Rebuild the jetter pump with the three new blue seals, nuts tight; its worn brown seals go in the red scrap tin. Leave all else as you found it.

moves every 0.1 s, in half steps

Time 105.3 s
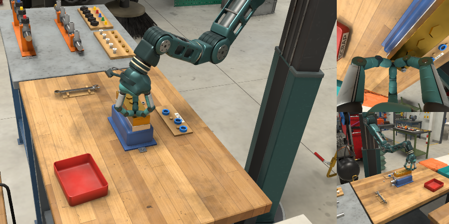C534 R489673501504600502584496553008t500487637i511507637m490506637e547636552

R498504499500562497500t500497500i502501499m498501499
R500504500498590499500t500496500i503502500m497502500
R500502500500608500500i503502500
R500500500500616500500m498501500
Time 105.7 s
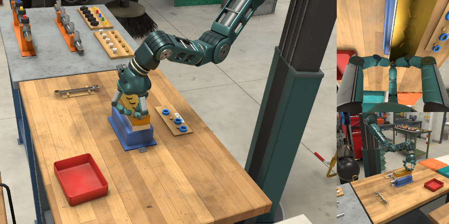C534 R489674501506600499600494494016t500483637i514508637m487508637e547632547

R500498500499618502500i501500500
R501498498500620503500t500501500i499500500
R501500496499618502500
R500502497500616500500
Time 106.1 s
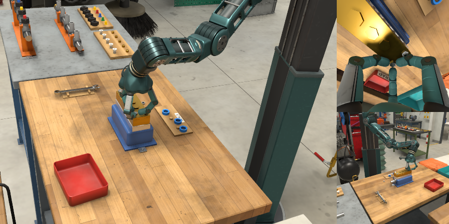C534 R489674501501600494558495418017t500483637i515508637m486508637e542621538

R500500500502608501500
R500498503502570501500
R500498503500526500500
hold
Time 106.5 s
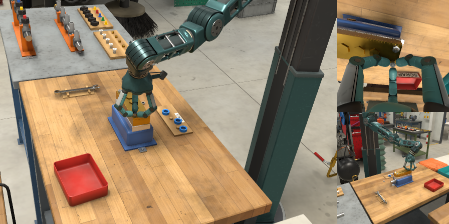C534 R488674501498600495508495400016t500483637i515508637m486508637e536608534

hold
R500502500500498500500t500502500i498499500m502499500
R500502500500492500500t500505500i495497500m505497500
R500502500500470500500t500505500
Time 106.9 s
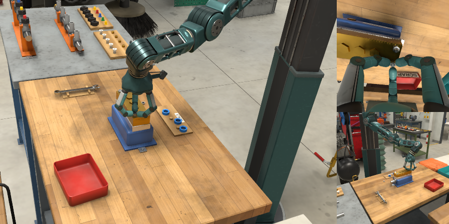C534 R489674501498600495511495401012t500486637i513507637m487507637e536609534

R500500500500442500500t500500499i495497500m505497500
R500500500500412500500t500501499i498499498m501499499
R500502500500390500500t500510492i487492488m512493489
R499502502500382500500t500519486i477487476m522487477
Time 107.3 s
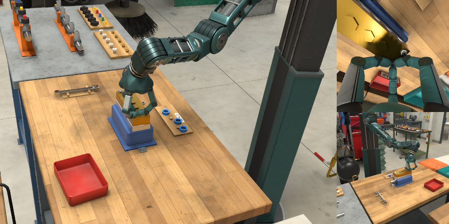C534 R489674501502600495566495425008t500487636i511506637m490506636e543623539

R497502500499382502500t500524480i472484467m527484468
R497502500499382502500t500524479
R497502500499380502500
R497504500499380502500
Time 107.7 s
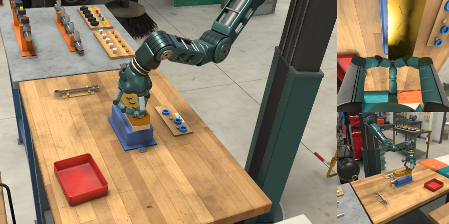C534 R489673501506600498600494504007t500487637i511506637m491505636e547633548

R496502499499390502500
R496502499497432500500
R494502498497476500500
hold
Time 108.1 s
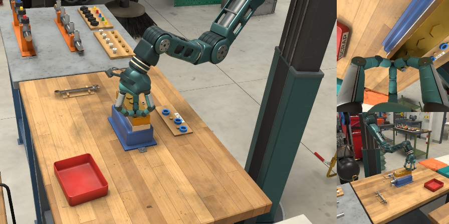C534 R489673501505600501584495554007t500487637i511506637m491505636e547636552

hold
Rt500519485i477486477m522487478
Rt500507496i491494494m509495494
R494504498500504500500t500499500i500500501m500500501
R494504498500510500500t500498500i501501500m499501500
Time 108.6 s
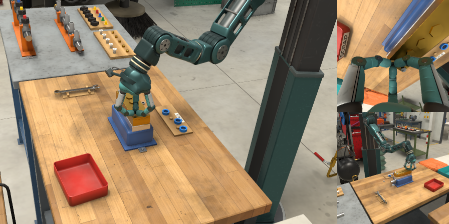C534 R489673501504600500585496553008t500487636i511506637m490506637e547636552

R496504499500532497500t500497500i502501500m498501500
R498504499500558497500t500497500i503501499m498501499
R498504499501586498500i503502500m498501500
R500502500500608500500m498501500
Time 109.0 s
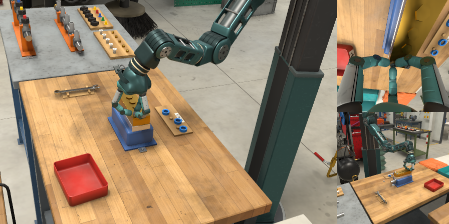C534 R489674501506600497600495505015t500484637i514508637m487507636e547635549

R500500500502618501500
R501500498502618501500
R500498497500618500500
R501500496500616500500
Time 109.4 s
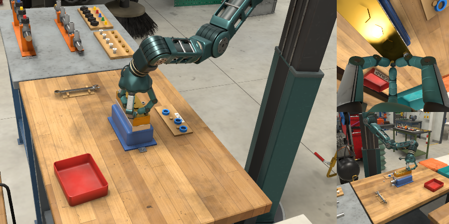C534 R489674501502600494566495425016t500484636i514508636m486508636e544625541

R500502497500614500500
R498500499500608500500
R500498503502572501500
R502498504502528501500
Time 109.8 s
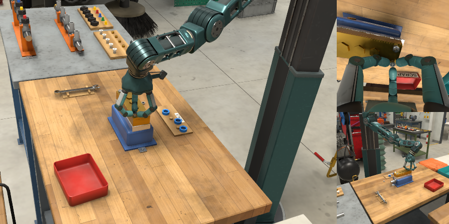C534 R489674501497600495509496400016t500483637i514508637m486508636e536609534

hold
R500500500
hold
Rt500502500i498499500m501499500
